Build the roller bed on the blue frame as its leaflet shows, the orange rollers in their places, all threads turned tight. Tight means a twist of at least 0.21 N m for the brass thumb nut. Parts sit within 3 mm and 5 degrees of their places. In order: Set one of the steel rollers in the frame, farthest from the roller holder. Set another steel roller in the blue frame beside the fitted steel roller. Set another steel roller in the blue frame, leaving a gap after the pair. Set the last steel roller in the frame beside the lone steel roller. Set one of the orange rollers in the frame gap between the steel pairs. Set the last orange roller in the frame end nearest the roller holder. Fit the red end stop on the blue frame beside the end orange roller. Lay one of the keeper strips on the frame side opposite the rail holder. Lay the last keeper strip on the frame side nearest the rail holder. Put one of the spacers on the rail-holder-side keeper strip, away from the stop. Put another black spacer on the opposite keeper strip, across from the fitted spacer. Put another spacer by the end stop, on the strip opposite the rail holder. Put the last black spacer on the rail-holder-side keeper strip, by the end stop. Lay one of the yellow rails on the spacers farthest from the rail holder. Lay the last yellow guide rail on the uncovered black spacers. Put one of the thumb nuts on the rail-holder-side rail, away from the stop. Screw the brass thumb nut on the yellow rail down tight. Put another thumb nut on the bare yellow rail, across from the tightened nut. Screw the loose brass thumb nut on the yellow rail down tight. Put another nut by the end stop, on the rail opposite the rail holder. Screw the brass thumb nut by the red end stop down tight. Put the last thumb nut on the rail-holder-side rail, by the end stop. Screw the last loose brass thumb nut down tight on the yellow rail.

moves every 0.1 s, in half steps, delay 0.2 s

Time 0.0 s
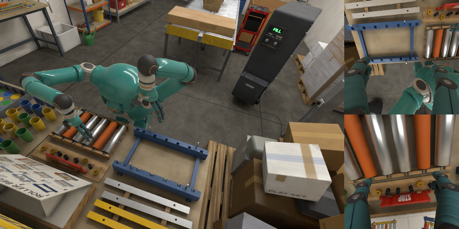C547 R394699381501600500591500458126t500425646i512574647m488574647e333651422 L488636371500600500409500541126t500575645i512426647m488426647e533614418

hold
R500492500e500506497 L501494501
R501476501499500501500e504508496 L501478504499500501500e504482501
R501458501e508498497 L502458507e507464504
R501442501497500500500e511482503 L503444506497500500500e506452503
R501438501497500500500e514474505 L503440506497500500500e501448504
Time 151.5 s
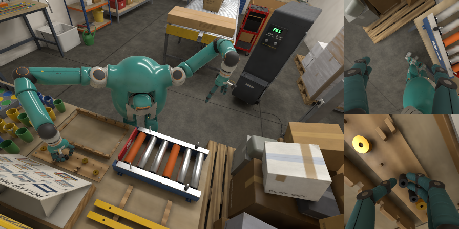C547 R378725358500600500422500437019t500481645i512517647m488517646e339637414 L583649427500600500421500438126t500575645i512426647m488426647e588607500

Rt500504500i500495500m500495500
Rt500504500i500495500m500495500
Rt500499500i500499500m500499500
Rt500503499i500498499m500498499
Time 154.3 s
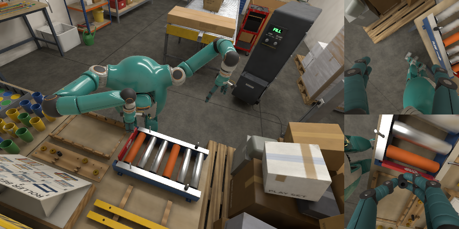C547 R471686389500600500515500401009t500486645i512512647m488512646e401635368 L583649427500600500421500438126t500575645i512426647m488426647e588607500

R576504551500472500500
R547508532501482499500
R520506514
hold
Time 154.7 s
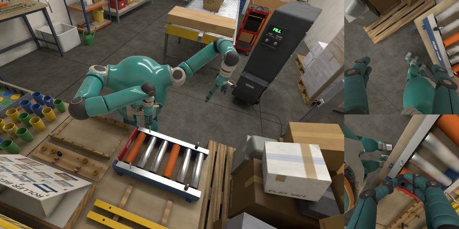C547 R488686400500600500536500407009t500486645i512512647m488512646e422635368 L583649428500600500421500438126t500575645i512426647m488426647e588607500

hold
hold
hold
hold
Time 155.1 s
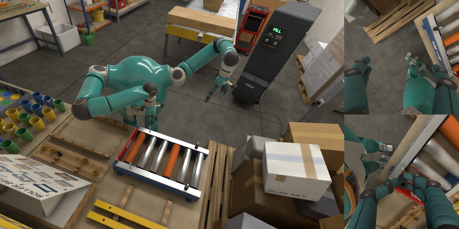C547 R488687401500600501536500407009t500486645i512512647m488512646e423636368 L583649428500600500421500438126t500575645i512426647m488426647e588607500

R500500500
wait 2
R506510500496500499500
R510522501491500497500
R510526504491500497500
R509522503494500497500
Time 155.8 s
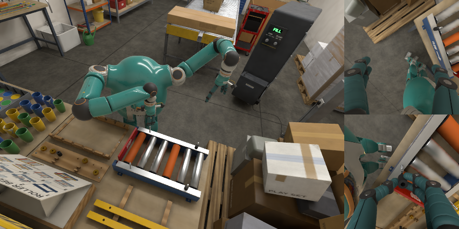C547 R489689401501600498536497407009t500486645i512512647m488512646e424636368 L583649428500600500421500438126t500575645i512426647m488426647e588607500

R506518500
R501516499499500499500
R500512500
R500510500t500506498i500493497m500493497
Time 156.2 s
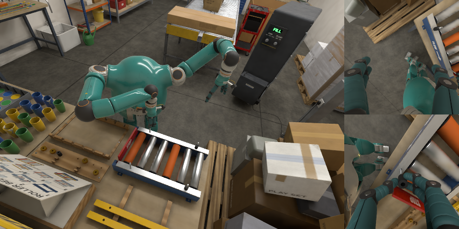C547 R491693401502600495536494407009t500486645i512512647m488512646e425638368 L583649428500600500421500438126t500575645i512426647m488426647e588607500

R500506500
hold
hold
R500518500
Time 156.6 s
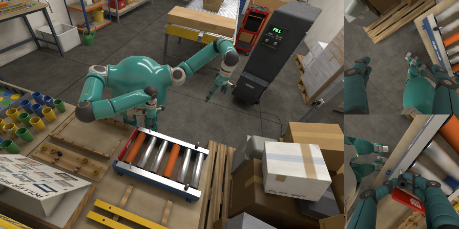C547 R491694401503600495536494407009t500485645i512511646m488512646e425639367 L583649428500600500421500438126t500575645i512426647m488426647e588607500

R499536499
R499544499
R500542500
R500538500
